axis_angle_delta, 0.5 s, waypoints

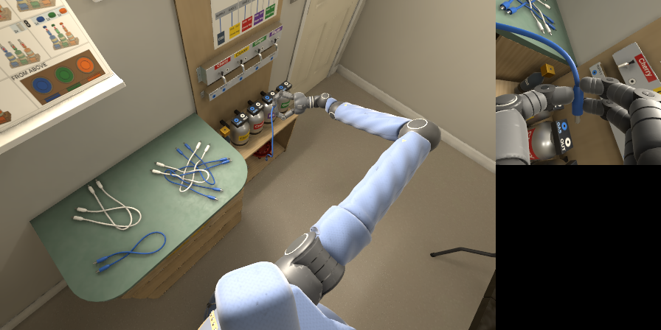R 679 -777 964, 70 66 -26, 57 -31 76, 7, tips 0 -17 157, 15 10 160, -15 16 159. Base. Camera 155 -29 1950, 32 -36 -88, -69 -72 5

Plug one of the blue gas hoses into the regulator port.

position: 5.3 8.3 -9.3; rotation: 0.89 -0.35 -0.30 15.8; gripper: 0.0; thumb: 0.0 1.5 -0.9; index: 0.0 -1.3 -0.8; middle: 0.0 -1.4 -0.7
base: 0.0 0.0 0.0
